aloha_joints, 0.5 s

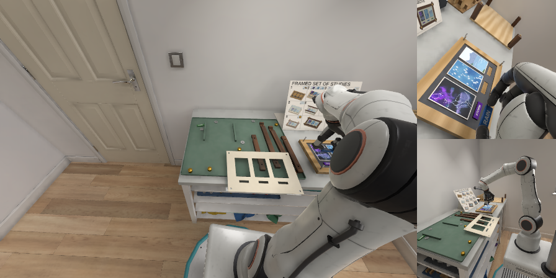R joints 23 8 103 -58 71 62, 524 -323 106, -2 1 -100, 3 -100 -1, 25, tips 24 35 155, 24 99 157, 9 64 89, -14 61 79, -31 59 72. Torso joints 340. Base. Camera 21 167 609, 70 10 -71, 15 -99 0
[0.409, 0.134, 1.792, -1.019, 1.231, 1.088, 0.19, 0.024, 0.035, 0.155, 0.024, 0.099, 0.157, 0.009, 0.064, 0.089, -0.014, 0.061, 0.079, -0.031, 0.059, 0.072, 0.340, 0.000, 0.000, 0.000]

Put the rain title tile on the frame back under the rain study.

[0.628, 0.286, 1.630, -0.914, 1.015, 0.897, 0.07, 0.024, 0.041, 0.153, 0.025, 0.092, 0.155, 0.009, 0.064, 0.089, -0.014, 0.061, 0.079, -0.030, 0.059, 0.072, 0.340, 0.000, 0.000, 0.000]
